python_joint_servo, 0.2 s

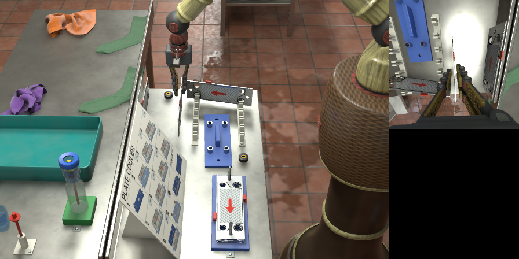R joints 13 53 9 81 0 38 73, 703 -151 974, 0 0 -100, 100 7 0, 14. Torso joints 419. Base. Camera 467 1456 2160, 9 -76 -65, -99 -10 -1
arm.servo_j([0.223, 0.922, 0.149, 1.407, 0.004, 0.658, 1.270])
arm.gripper.move(0.014)
torso.move(0.419)
base.move(0.000, 0.000, 0.000)

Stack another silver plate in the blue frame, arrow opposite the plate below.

arm.servo_j([0.224, 0.948, 0.156, 1.391, 0.004, 0.641, 1.269])
